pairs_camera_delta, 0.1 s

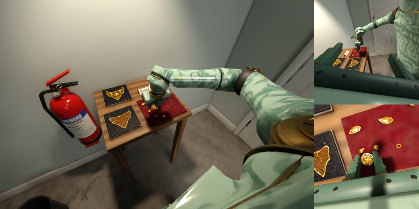R -19 3 594, -14 43 89, 91 -30 29, 29. L -358 111 102, 81 -37 45, 50 83 -23, 110. Camera 1298, 0 -69 -72

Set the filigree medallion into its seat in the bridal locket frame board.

R: position x=-50 y=+14 z=-12 rotation rx=+0.0 ry=-3.1 rz=-3.3 grip=-5 | L: position x=+0 y=+0 z=+0
